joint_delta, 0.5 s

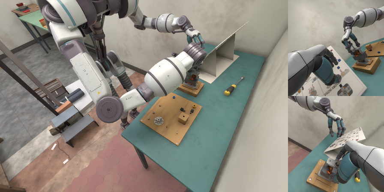R joints 71 18 -63 101 73 -70 -21, 571 187 942, -6 7 -100, 0 100 7, 40, tips 21 17 153, 21 98 155, 8 56 78. L joints -15 40 29 126 95 -37 -48, 498 394 958, 53 -31 -79, -67 41 -61, 40, tips 21 -28 153, 30 -89 155, 6 -89 154. Torso joints 507. Base. Camera 802 -479 1524, -48 45 -76, 78 62 -12

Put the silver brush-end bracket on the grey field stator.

R500500500500500500500513t501490500i501510500m500499508 L500500500500500500500501t500500500i500500500m500500500
